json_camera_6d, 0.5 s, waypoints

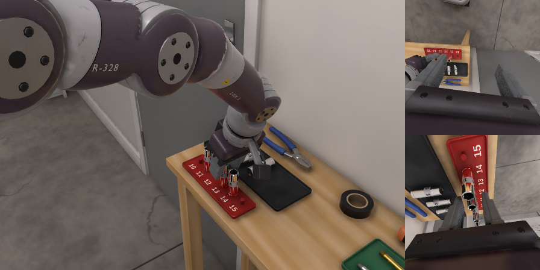R 45 65 823, -18 56 81, -83 36 -42, 36. L -147 -175 751, 3 80 60, -43 -53 73, 94. Camera 607, -3 -80 -60
{"right": {"position": [0.045, 0.065, 0.823], "rotation": [0.525, 0.750, -0.401, -0.833, 0.356, -0.425], "gripper": 0.036}, "left": {"position": [-0.147, -0.175, 0.751], "rotation": [-0.901, 0.279, -0.332, -0.432, -0.527, 0.732], "gripper": 0.094}}

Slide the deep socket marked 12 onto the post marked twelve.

{"right": {"position": [0.046, 0.065, 0.823], "rotation": [0.520, 0.752, -0.405, -0.836, 0.350, -0.423], "gripper": 0.000}, "left": {"position": [-0.147, -0.175, 0.751], "rotation": [-0.901, 0.279, -0.331, -0.432, -0.528, 0.731], "gripper": 0.094}}
